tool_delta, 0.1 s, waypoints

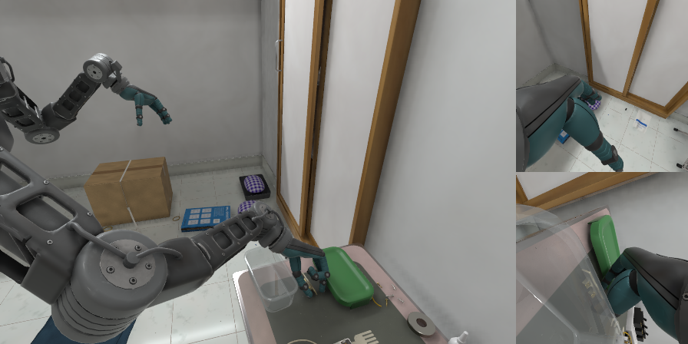R 129 555 423, 24 77 -59, 93 1 38, 10, tips 15 29 125, 15 64 125, 6 43 74, -10 40 66. L -365 264 880, 35 85 -40, -53 -17 -83, 96, tips 15 12 123, 21 -106 124, 4 -106 125, -13 -107 122. Base. Camera 572, -1 47 88, 100 2 0

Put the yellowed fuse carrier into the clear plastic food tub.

R500500500499499499491t500506500i501495500m500500499r500500500 L500500500 B500500500
